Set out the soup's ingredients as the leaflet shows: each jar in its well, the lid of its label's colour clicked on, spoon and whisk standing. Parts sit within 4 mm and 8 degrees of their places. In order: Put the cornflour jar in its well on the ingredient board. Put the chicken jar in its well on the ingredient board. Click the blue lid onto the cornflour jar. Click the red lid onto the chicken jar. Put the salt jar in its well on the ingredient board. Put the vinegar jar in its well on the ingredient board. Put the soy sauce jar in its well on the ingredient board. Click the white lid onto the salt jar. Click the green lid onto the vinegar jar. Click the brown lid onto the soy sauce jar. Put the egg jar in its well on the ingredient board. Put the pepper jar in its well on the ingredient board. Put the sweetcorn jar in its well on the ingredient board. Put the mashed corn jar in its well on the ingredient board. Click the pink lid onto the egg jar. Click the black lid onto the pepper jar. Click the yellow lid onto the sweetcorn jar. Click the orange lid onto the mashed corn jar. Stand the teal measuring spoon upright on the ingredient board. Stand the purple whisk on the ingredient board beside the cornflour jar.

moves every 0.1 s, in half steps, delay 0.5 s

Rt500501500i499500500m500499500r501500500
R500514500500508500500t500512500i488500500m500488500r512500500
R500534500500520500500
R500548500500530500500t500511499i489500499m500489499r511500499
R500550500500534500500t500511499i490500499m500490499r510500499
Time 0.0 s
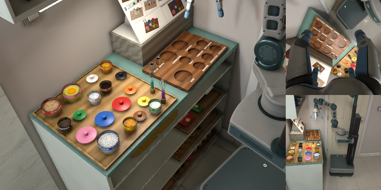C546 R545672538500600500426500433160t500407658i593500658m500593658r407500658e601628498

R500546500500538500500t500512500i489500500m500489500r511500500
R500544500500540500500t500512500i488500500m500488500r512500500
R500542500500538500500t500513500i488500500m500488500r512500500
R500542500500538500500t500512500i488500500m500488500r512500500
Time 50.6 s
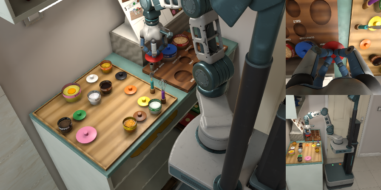C546 R492724531500600499400500495011t500485655i515500656m500515656r485500656e532632478

R566506592
R566510590
R557520575
R539530553
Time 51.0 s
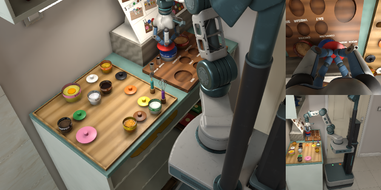C546 R508724553500600499400500495011t500485655i515500656m500515656r485500656e536636489

R517528527
R505514511
R499504502
R498500499
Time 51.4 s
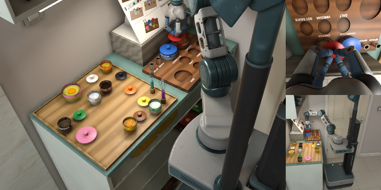C546 R523726572500600499400500496011t500485655i515500656m500515656r485500656e539644503

hold
hold
hold
R500506500
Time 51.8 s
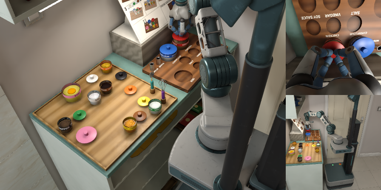C546 R527731578500600499400500496011t500485655i515500656m500515656r485500656e541650509

R499512502
R497516500
R498516499
R500518500t500519489
R500518500e506508505
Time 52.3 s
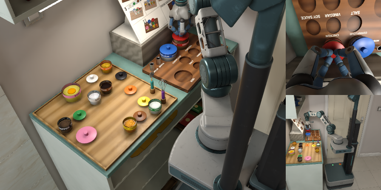C546 R526731578500600499400500496011t500485655i515500656m500515656r485500656e540650509

R500516500
R500520500
R500520500
Rt500520488r531500479
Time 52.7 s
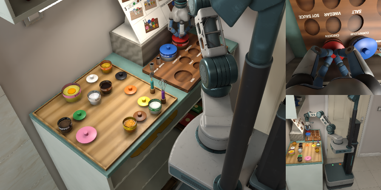C546 R526734578500600499400500496011t500485656i515500656m500515656r485500656e540651509

hold
hold
R499512502t500511495i483500491m500483491r517500491
R499504502t500500501i501500500m500499500r501500500
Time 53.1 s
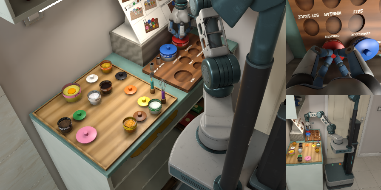C546 R526735578500600500400500496011t500485655i515500656m500515656r485500656e541651510

R499502502t500498500i502500500m500502500r498500500
R498496499t500496500i504500500m500504500r496500500
R493480490t500489500i511500500m500511500r489500500
R486460475t500474500i525500500m500525500r474500500
R471450447500498500500t500477501i523500501m500523501r477500501
R459452424
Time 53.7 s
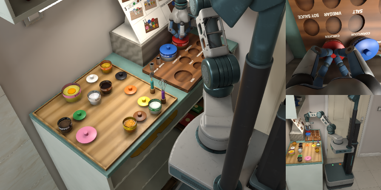C546 R526735578500600500400500496014t500484657i517500656m500516657r484500656e541651510

R451462410500498500500
R449470406498496499500t500499500
R449474404498496499500
R449474404497496500500
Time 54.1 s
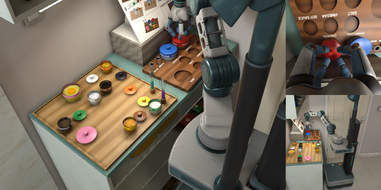C546 R525731575500600500400500496037t500471657i528500657m500527657r472500657e541648507

R447474403497496500500
R445476406497496500500
R441478408498496499500
R437482410498496499500e500488453
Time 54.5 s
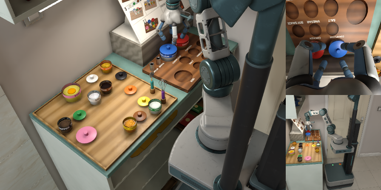C546 R514722556500600500400500493067t500456657i543500657m500543657r457500657e539637493

R429488414497494500500
R425492419497494500500
R417498423497494500500
R413504430
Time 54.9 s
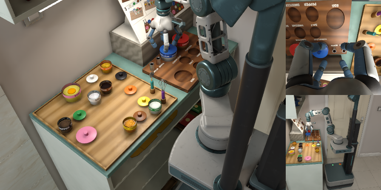C546 R503717535500600500400500490067t500456657i543500657m500543657r457500657e539631478

R410510437500496500500
R405514444500494500500
R400518450499494502500
R401522456499496502500
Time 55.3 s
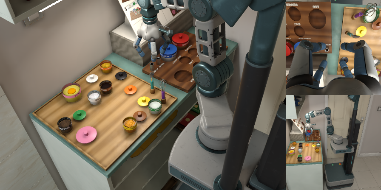C546 R488714518500600500401500487067t500456657i543500657m500543657r457500657e537629469

R400524460499496502500
R400526460500496500500
R399526462500496500500
R399528462500496503500
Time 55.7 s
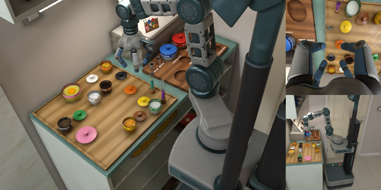C546 R469716505500600500401500483067t500456657i543500657m500543657r457500657e528629467

R402530461500496503500
R408532463
R431536472
R457536484
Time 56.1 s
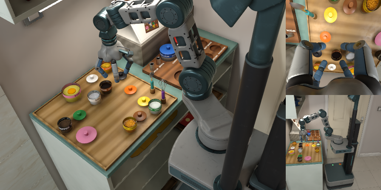C546 R448722496501600499402501481067t500456657i543500657m500543657r457500657e511632468

R482522494
R496508499
hold
hold
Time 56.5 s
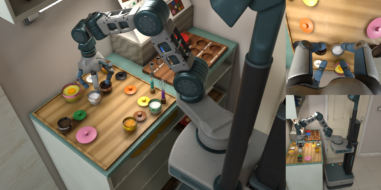C546 R428728488501600499402500479067t500456657i543500657m500543657r457500657e493637466

hold
R502520501
R502538501
R500546500
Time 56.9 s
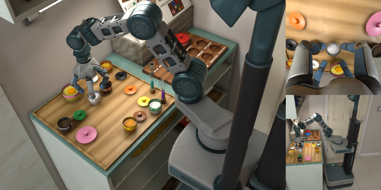C546 R424732487500600500402500479067t500456657i543500657m500543657r457500657e488640466

R498544499
R500536500
R500526500
R502514501
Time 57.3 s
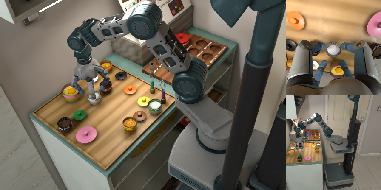C546 R424735487500600499402500479067t500456657i543500657m500543657r457500657e487640466

hold
hold
hold
Rt500511500i489500500m500489500r511500500
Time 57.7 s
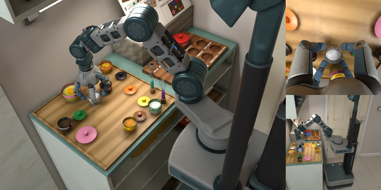C546 R424743487500600499402500479067t500456657i543500657m500543657r457500657e484643467

hold
Rt500503500i495500499m500494499r505500499
Rt500509496i483500494m500482493r517500494
Rt500519492i470500486m500469485r530500486
Rt500526488i461500479m500460478r539500479
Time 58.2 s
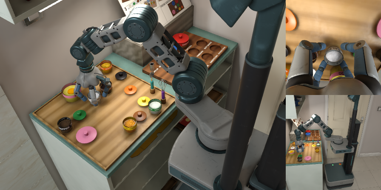C546 R424745487500600499402500479067t500456657i543500657m500543657r457500657e484643468

R500486500i461500478
R500464500r539500478
R503438502m500461478
R511418505
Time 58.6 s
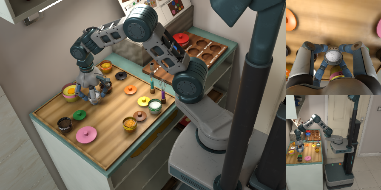C546 R424745487500600499402500479051t500465656i535500657m500535657r465500657e484643468

R528420516500498500500e548478502
R555436530
R576460545
R591482551498498499500
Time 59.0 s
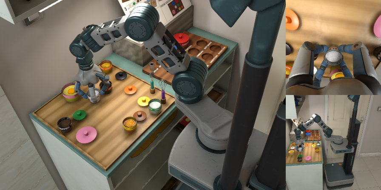C546 R424740487500600500402500479049t500466656i534500656m500534657r466500656e485642467

R598494556
R601498558
R599498557501498498500
R601500555501496498500
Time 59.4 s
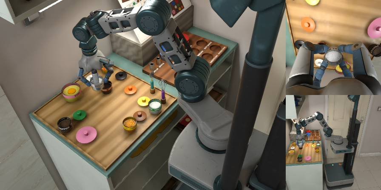C546 R433725491499600500403499478049t500466656i534500656m500534657r466500656e495637467

R601500555
R601498558498498499500
R599498557498498499500
R599500557501496498500
